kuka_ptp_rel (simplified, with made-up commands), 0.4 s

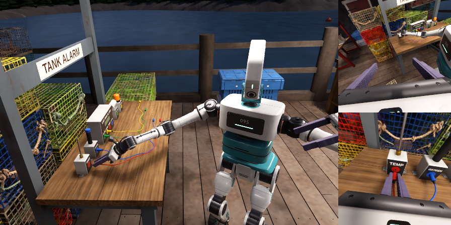R joints 53 46 -30 57 6 -65 -121, 647 -688 54, 45 -71 -55, -85 -53 0, 15. L joints 83 69 -24 90 -51 97 -29, 409 294 420, 35 -81 -47, -93 -34 -10, 128. Torso joints 294. Base. Camera 1314 331 912, -73 -52 -43, -57 82 -4

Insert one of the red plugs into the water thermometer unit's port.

R: PTP_REL {A1 2.50, A2 -0.94, A3 -0.34, A4 -5.10, A5 -0.03, A6 2.99, A7 -1.69}
R: GRIP(0.3)
